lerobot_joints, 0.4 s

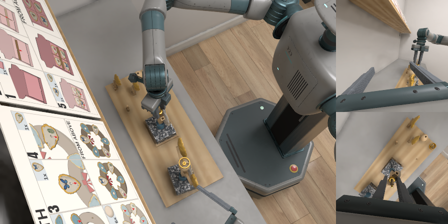R joints 98 27 -90 100 -82 92 125, 595 -86 208, 0 1 -100, -79 -61 0, 33. L joints 25 62 -16 109 -52 39 -42, 632 285 288, 53 -85 -7, -82 -53 23, 128. Torso joints 698. Base. Camera 728 412 1404, -12 -37 -92, -94 35 -1
{"right_j1.pos": 98.4, "right_j2.pos": 26.7, "right_j3.pos": -90.2, "right_j4.pos": 99.6, "right_j5.pos": -81.7, "right_j6.pos": 91.7, "right_j7.pos": 125.4, "right_grip.pos": 26, "left_j1.pos": 24.9, "left_j2.pos": 61.9, "left_j3.pos": -16.0, "left_j4.pos": 108.6, "left_j5.pos": -52.3, "left_j6.pos": 39.3, "left_j7.pos": -41.6, "left_grip.pos": 100, "t1.pos": 697.8, "forward.pos": 0.0, "left.pos": 0.0, "turn_left.pos": 0.0}

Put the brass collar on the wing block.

{"right_j1.pos": 100.1, "right_j2.pos": 26.4, "right_j3.pos": -89.2, "right_j4.pos": 98.8, "right_j5.pos": -80.0, "right_j6.pos": 93.3, "right_j7.pos": 125.1, "right_grip.pos": 26, "left_j1.pos": 24.9, "left_j2.pos": 61.9, "left_j3.pos": -16.0, "left_j4.pos": 108.6, "left_j5.pos": -52.3, "left_j6.pos": 39.3, "left_j7.pos": -41.6, "left_grip.pos": 100, "t1.pos": 697.7, "forward.pos": 0.1, "left.pos": 0.1, "turn_left.pos": 0.0}
